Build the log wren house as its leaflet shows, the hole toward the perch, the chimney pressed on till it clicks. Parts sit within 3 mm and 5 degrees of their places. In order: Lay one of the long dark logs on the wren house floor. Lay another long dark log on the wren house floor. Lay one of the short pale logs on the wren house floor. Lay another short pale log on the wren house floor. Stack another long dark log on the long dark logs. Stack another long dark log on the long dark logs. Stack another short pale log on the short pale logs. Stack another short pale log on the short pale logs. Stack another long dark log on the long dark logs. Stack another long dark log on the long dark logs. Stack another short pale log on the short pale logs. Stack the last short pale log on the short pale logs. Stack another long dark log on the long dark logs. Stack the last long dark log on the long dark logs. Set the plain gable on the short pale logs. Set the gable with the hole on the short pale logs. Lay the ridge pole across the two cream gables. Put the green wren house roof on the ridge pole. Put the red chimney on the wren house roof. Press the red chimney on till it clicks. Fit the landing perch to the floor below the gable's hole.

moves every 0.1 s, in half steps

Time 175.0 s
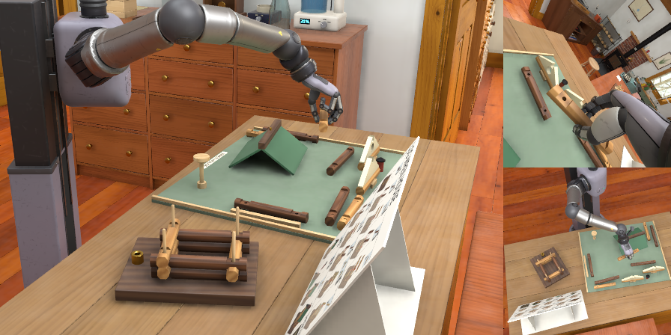C522 R546622619500600500599500487016t512525604i520553605m505553605r492536547e466557574

B494488491
B489474481
B483461471
B478452464
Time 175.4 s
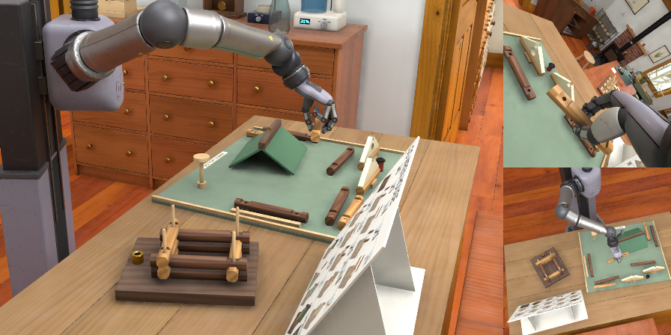C522 R539622597500600500598500481016t512525604i520553605m505553605r492536547e459557561

B475448461
B474446460
B475449461
B479455465
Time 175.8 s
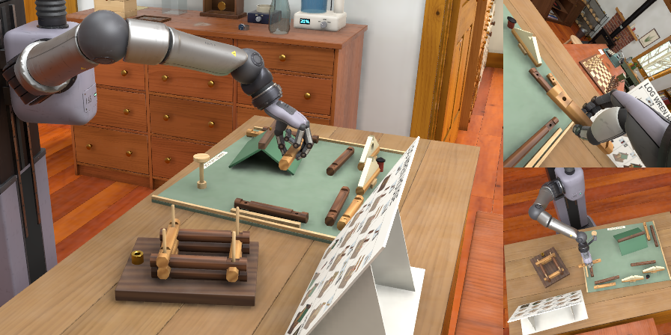C522 R521622557500600500595500469016t512525604i520553605m505553605r492536547e438557531

B484464473
B489476482
B495490492
hold
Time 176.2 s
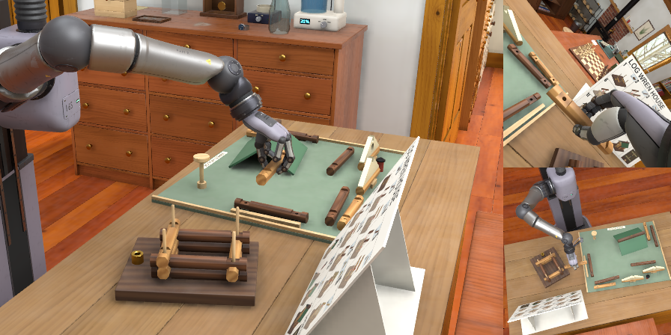C522 R513621542500600500594500465016t512525604i520553605m505553605r492536547e426557517

hold
hold
hold
hold
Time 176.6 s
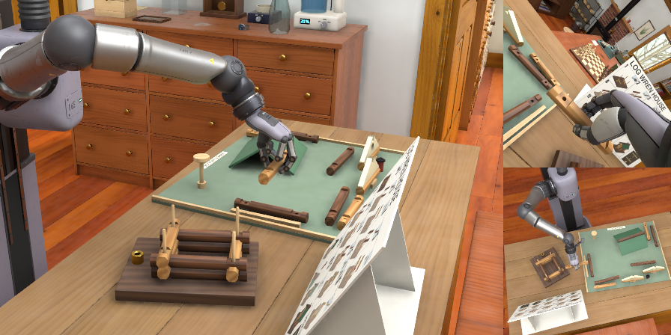C522 R514622543500600500594500465016t512525604i520553605m505553605r492536547e427557517

hold
hold
hold
hold
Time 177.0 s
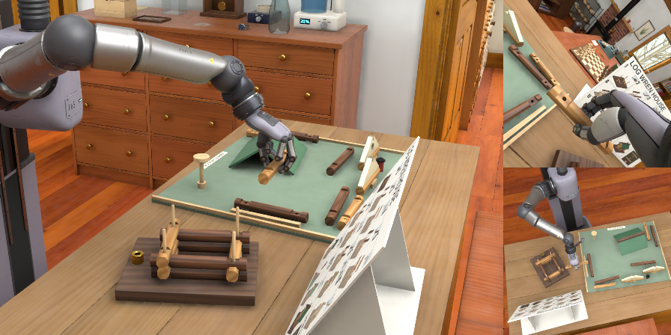C522 R514622543500600500594500465016t512525604i520553605m505553605r492536547e427557517

R484498474500494500500
R470498444502486499500
R449498407502478499500
R437498383502472499500e400538419
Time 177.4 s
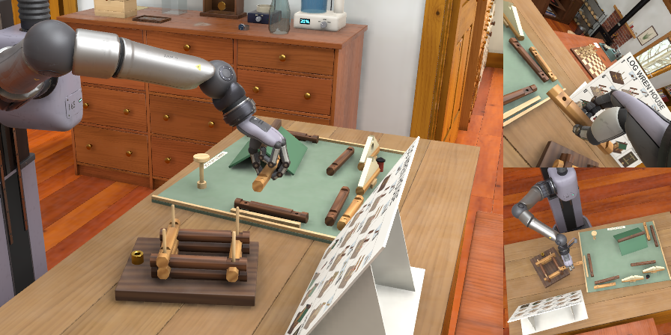C522 R509621532501600501596500473016t512525604i520553605m505553605r492536547e420559511

R430500371502470499500
R431504373502468499500
R441514391503472500500
R453526414502476499500
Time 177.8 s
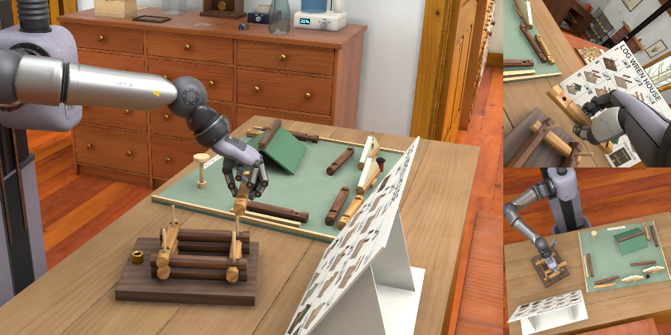C522 R498623512501600503599499490016t512525604i520553605m505553605r492536547e403567499

R472536448
R487540475
R495528494498498501500
hold
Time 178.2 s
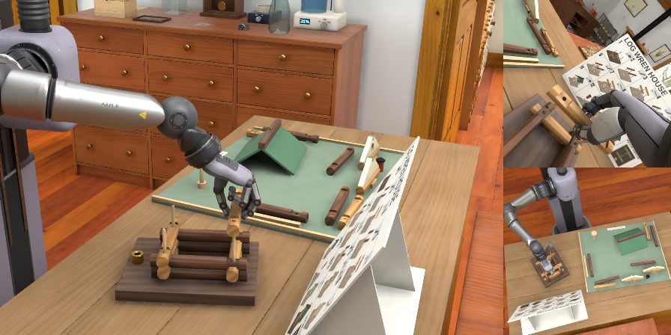C522 R496629506501600503600499495016t512525604i520553605m505553605r492536547e399571497

hold
R500500503
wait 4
R500498503
hold
hold
R500500503
R500502503502500499500
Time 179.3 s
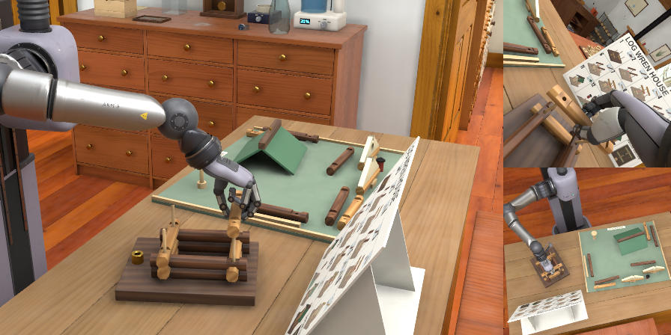C522 R496629507501600502600499495016t512525604i520553605m505553605r492536547e399571497

R500504503
R500506503
R498506501
R498508501
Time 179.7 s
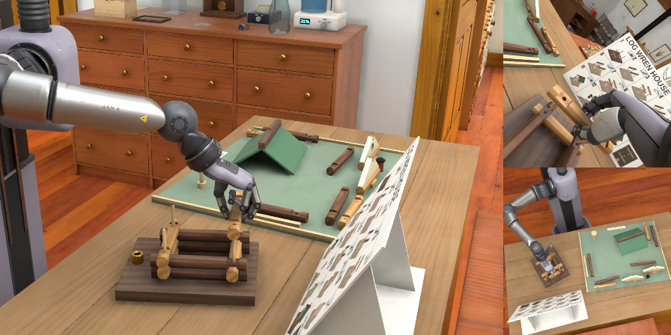C522 R496630507501600503600499495016t512525604i520553605m505553605r492536547e399572497

R498508501
R500508503
hold
R500502503
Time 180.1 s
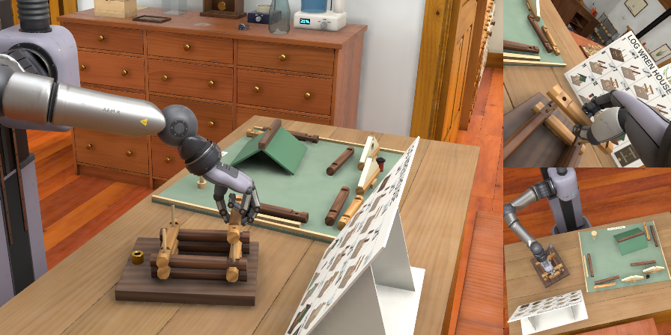C522 R496632507501600503600499495016t512525604i520553605m505553605r492536547e400572497

hold
hold
hold
R500510503
R500524503
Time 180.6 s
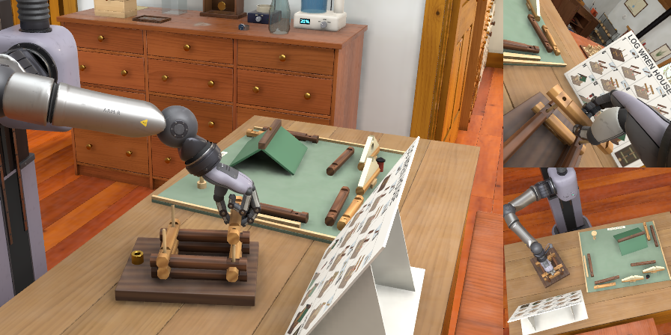C522 R496633507501600503600499495016t512525604i520553605m505553605r492536547e400572497

R498536501
R497540503498500501500
R497540503
R498538504e510514500
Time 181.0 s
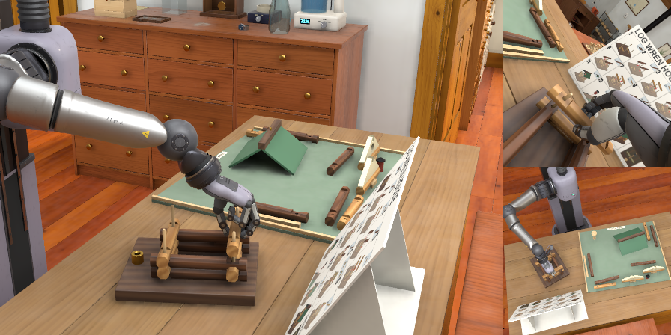C522 R496639507501600503600499495016t512525604i520553605m505553605r492536547e401573497

R500536503
R498530501
R498520501
hold
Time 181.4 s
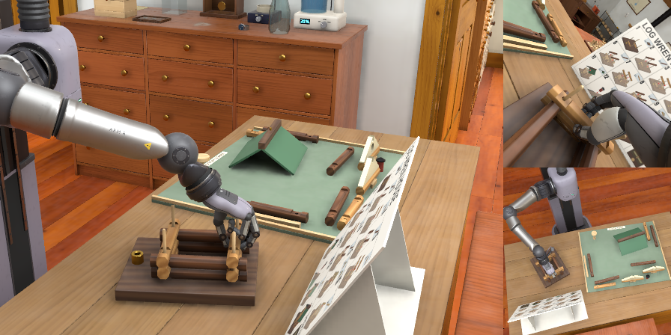C522 R496645507501600503600499495016t512525604i520553605m505553605r492536547e402575497

hold
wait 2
Rt501505499i500497499m500498500
Rt499500500i500499500m500499500
Rt500498500i500501500m500501500
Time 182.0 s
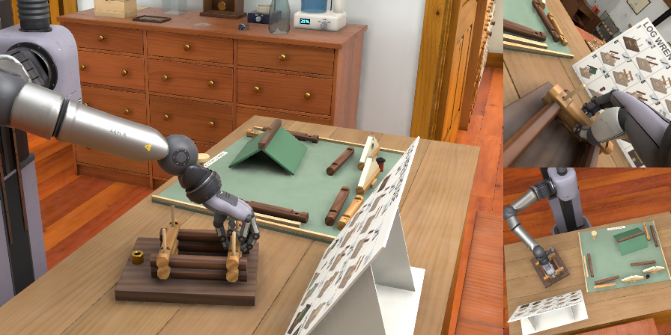C522 R496645507501600503600499495017t512524604i520554606m505554605r492536547e403575497

Rt500497500i500503500m500503500
Rt500497500i500504500m500504500
hold
Ri500503500r500499503
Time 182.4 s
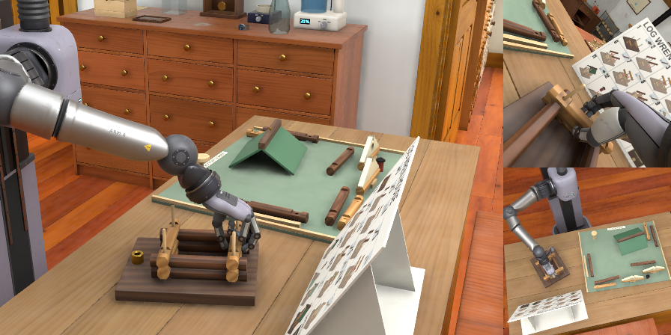C522 R495645507501600503600499495024t512521604i520558606m506558605r492536547e403575497

R500498503t500499500m500501500r500498505
R500486503r500498505
R500468503r500499505
R500436503500498500500t501499500
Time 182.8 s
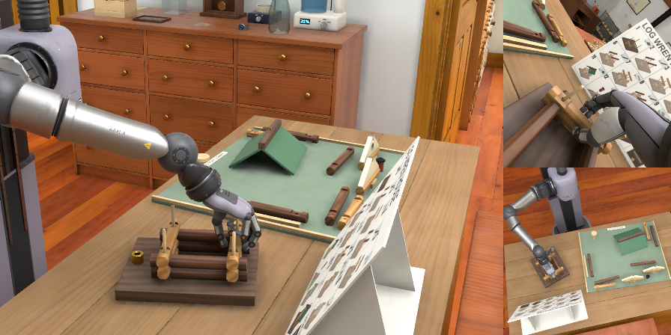C522 R496643507501600502600499495026t512520604i520559606m506559605r492533553e402575497

R500402503500496500500
R507386528500482503500
R522390570499460506500
R534418614496440508500e554468525
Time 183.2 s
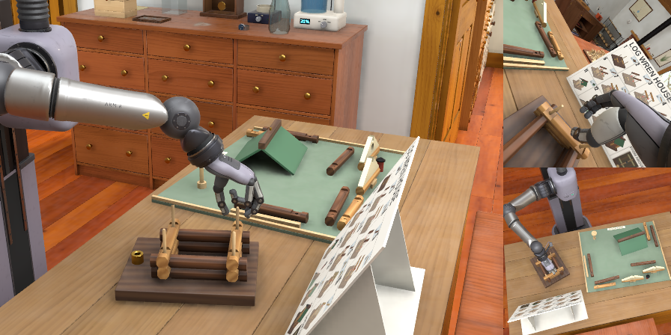C522 R497627511499600502600501504027t513520604i520559606m506559605r492533555e401570498

R545452647496430508500e582474536
R550480661496426508500e595484546
R552494667496426508500e608492559
R552502667495426507500
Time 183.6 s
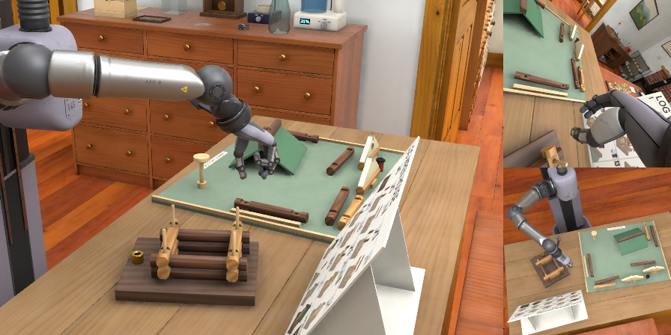C522 R504621536494600498590506544027t513520604i520559606m506559605r492533555e416566505

R550512668494426508500
R543536653492426506500
R536570629494428505500
R524596592494436502500
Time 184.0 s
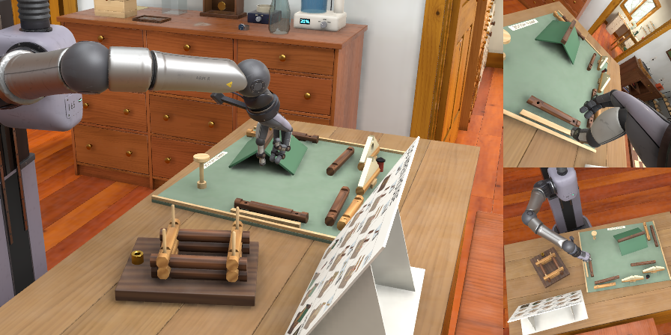C522 R512626561492599491562513577027t513520604i520559606m506559605r492533555e435569520

R513604554496448501500
R505592525497464500500
R499570508497480500500e518546516
R497546503e505534503
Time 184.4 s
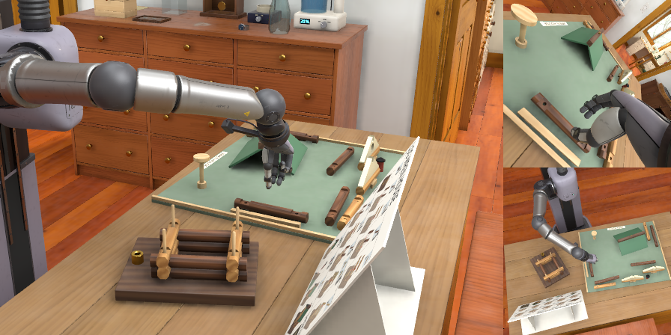C522 R514642568493599487541515590027t513520604i520559606m506559605r492533555e442579527

R498524501e500518500
hold
hold
hold
hold
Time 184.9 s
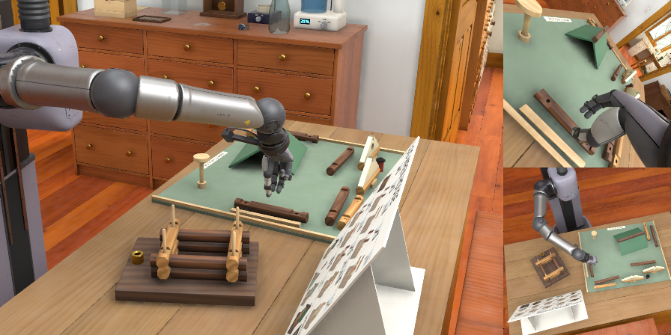C522 R514646568494599486541515590027t513520604i520559606m506559605r492533555e442582527

R497512503t500502500i500498500m500498500
R496526501t500506499i500496499m500496499r500501499
R496542501t500501500i500498500m500499500r500500501
R497548503r500500501
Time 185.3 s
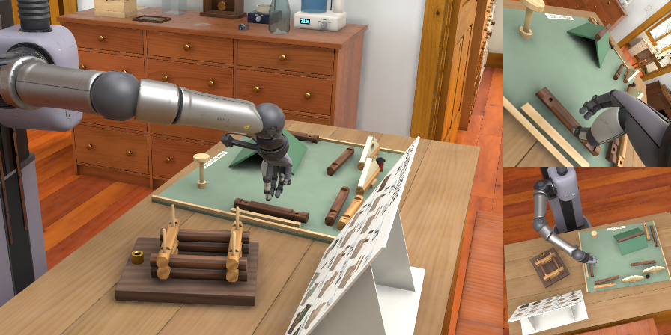C522 R514649568494599486541515590021t513523604i520556605m506556605r492534555e442583527

R497546503i500501500
R500536503
R498522501
R498510501
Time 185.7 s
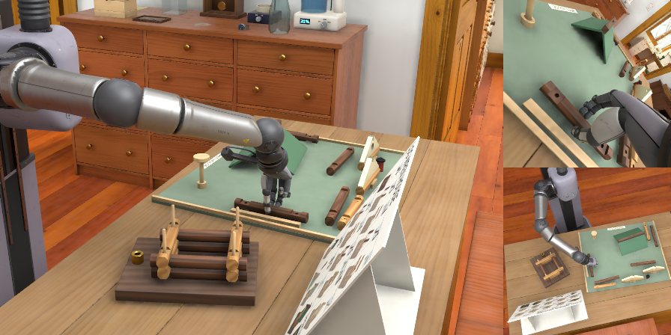C522 R514656568494599486541515590024t513521604i520557605m506557605r492534556e443587528

hold
hold
hold
Rt500503500i500497500m500496500
Rt500504500i500496500m500495500
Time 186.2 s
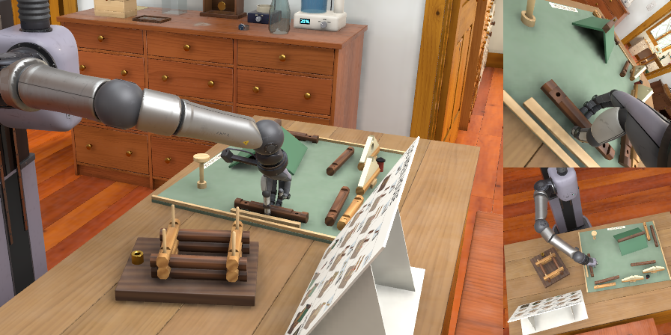C522 R514657568494599486541515590022t513522604i520557605m506556605r492534556e443587528

Rt500504500i500496500m500495500
Rt500499500i500496500m500499500
hold
Rt500505499i500499500m500497499r500500499
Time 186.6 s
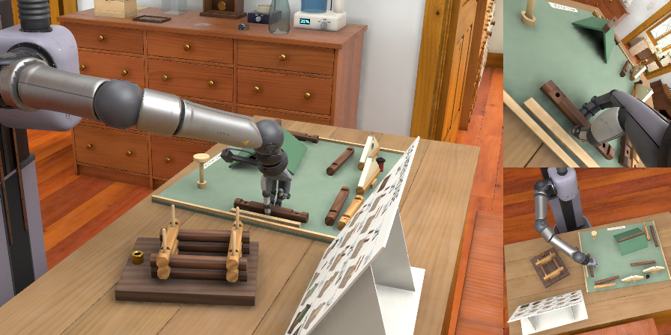C522 R514657568494599486541515590019t513522604i520553605m506554606r492534556e443587528

Rt501511498i499498499m499495498r500500498
Rt501513497i499497499m499494498r500500497
R500496503
R500480503t501511497i499495498m500493497r500500498
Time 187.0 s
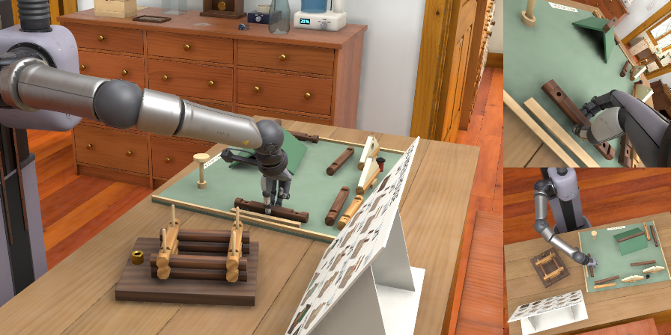C522 R514657568494599486541515590016t513525604i520553605m505553606r492534553e443587528

R498460501r500500498
R498426501502494499500r500500498
R497396500502490499500
R493368495502484499500t500511497i500495499r500500498e487448487
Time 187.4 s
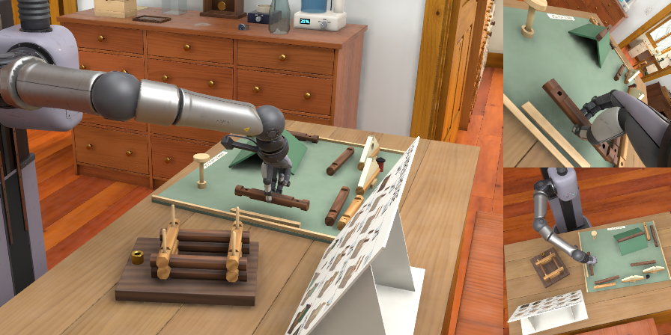C522 R514647568495599487538514591016t513524604i519553605m505553605r492534551e442582527

R484356484502482499500e482446481
R465370454503480500500
R444394422503478500500r500501498
R424434395503478500500
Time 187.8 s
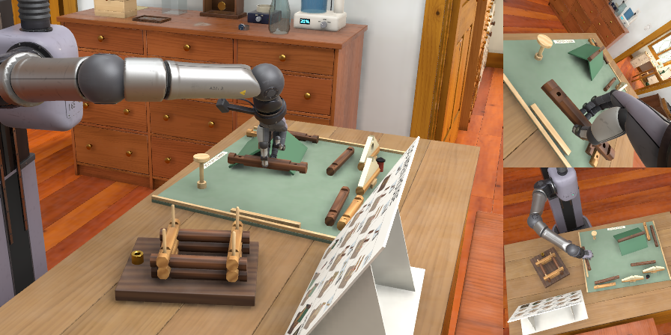C522 R509625561496599488528513595016t513524604i520553605m505553605r492534549e437573521

R414466379503478500500
R409488373503478500500
R407498372503478500500m500494498r500501499e412520427
R411502376503480500500
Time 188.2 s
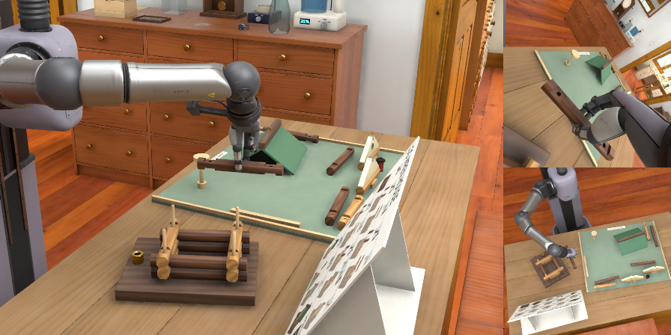C522 R495621540499599489516511598016t513524604i520553605m505553605r492535547e423573507

R415506384500480500500
R431518404500484500500
R449528428500488500500
R470538460501492502500
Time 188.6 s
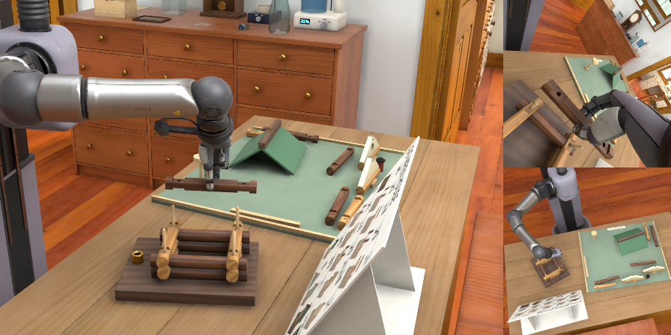C522 R483623522500599490506510599016t513524604i520553605m506553606r492536547e411576500

R485536481
R495526497498498501500
R498512501
hold
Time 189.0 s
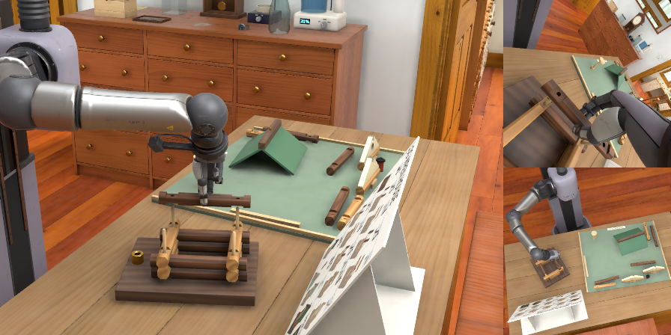C522 R481628520500599490504510599016t513524604i520553605m506553606r492536547e410578499

hold
hold
R498500501504502499500
R498502501509502498500
R500504500
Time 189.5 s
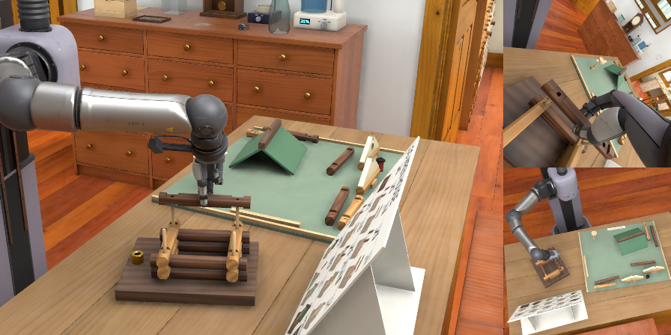C522 R481629520500600492505508600016t513524604i520553605m506553606r492536547e410578499

R501506502
R500506503
R500508503
R498508501
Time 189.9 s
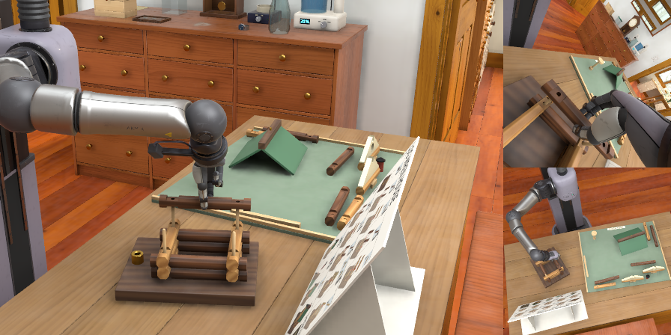C522 R481630520500600494505506600016t513524604i520553605m506553606r492536547e410579499

R498508501
hold
hold
hold
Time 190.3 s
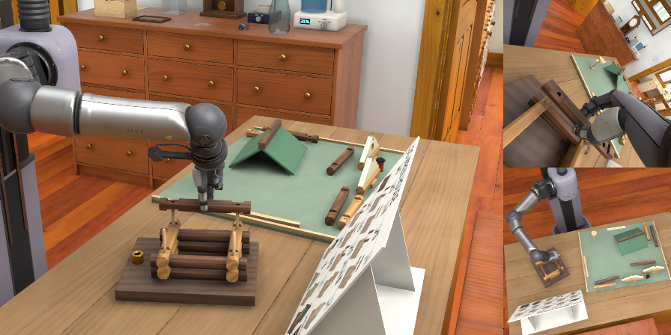C522 R481631520500600494505506600016t513524604i520553605m506553606r492536547e410579499

hold
R500512503
R500526503
R498538504
R498542504502502499500
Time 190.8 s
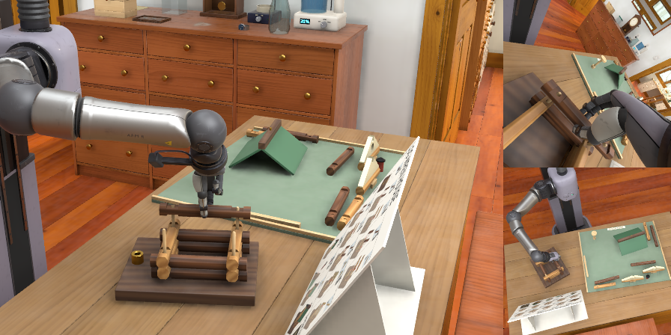C522 R481635520500600494505506600016t513524604i520553605m506553606r492536547e410580499

R498540504
R497534503
hold
R500510503
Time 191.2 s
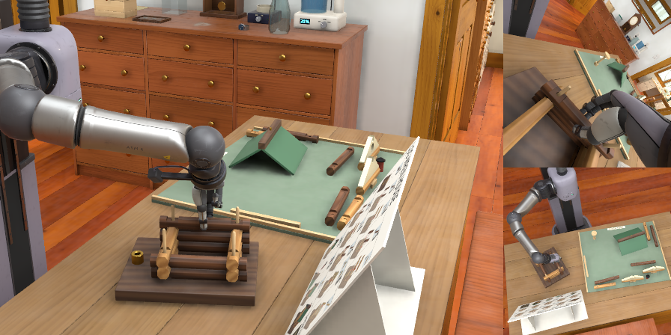C522 R481641520501600494506506600016t513524604i520553605m506553606r492536547e410582499

R500502503
hold
hold
Rt501508498i499496499m499495498
Rt500503500i500499500m500498500
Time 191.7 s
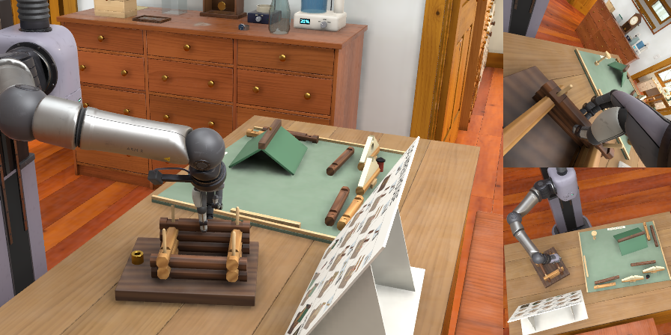C522 R481642520501600494506506600016t513524604i520553605m506553606r492536547e410582499

Rt500499500i500501500m500501500
Rt500498500i500502500m500502500
Rt500497500i500504500m500504500
Rt500497500i500504500m500504500
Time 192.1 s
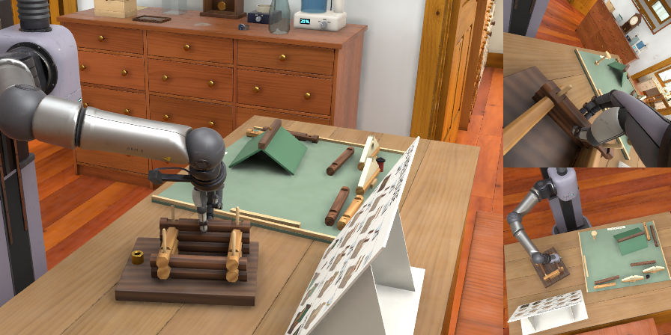C522 R481642520501600494506506600021t512521605i520555605m506555606r492536547e410582499

Ri500504500m500505500r500500501
Rt500499500r500499504
Rm500501500r500499504
Rr500499505
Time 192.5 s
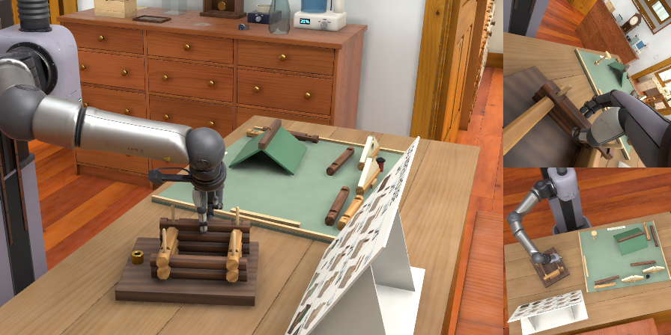C522 R481642520501600494506506600027t512520605i520559605m506560606r492535550e410582499

R498494501r500499505
R498478501
R500458503
R505432509500508500500
